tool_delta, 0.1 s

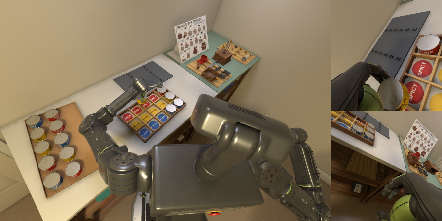R 537 707 405, -5 100 7, -44 -8 89, 28, tips 15 25 124, 24 68 125, 6 69 125, -10 40 66, -22 39 59. L -66 747 656, -1 100 -1, 23 -1 -97, 59, tips 15 -8 124, 24 -83 125, 6 -82 125, -10 -42 56, -22 -41 51. Base. Camera 851, 9 80 60, 99 -12 0

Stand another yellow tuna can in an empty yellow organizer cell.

R500500500500500500501t500500500i500500500m500500500r500500500l500500500 L564504500500500502486t501482499i499508499m500509498r500500500l500500500 B500500500
